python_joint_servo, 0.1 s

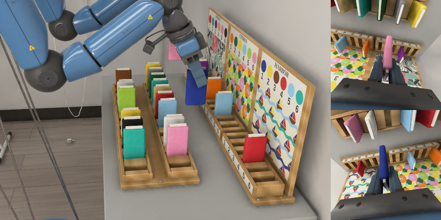R joints -10 12 112 -4 -100 8, 563 -150 1047, 42 0 -91, 1 100 0, 20. L joints -5 14 112 -2 -102 4, 573 179 1059, 42 0 -91, 1 100 0, 20. Torso joints 782. Base. Camera 314 -1052 1412, 16 88 -44, 99 -16 3
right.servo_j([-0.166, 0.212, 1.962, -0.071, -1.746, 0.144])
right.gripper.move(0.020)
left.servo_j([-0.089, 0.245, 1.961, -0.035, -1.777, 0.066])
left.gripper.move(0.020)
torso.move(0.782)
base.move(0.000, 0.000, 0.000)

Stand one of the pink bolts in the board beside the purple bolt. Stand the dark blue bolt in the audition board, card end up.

right.servo_j([-0.110, 0.298, 1.800, -0.049, -1.663, 0.101])
right.gripper.move(0.000)
left.servo_j([-0.067, 0.325, 1.781, -0.026, -1.672, 0.051])
left.gripper.move(0.000)
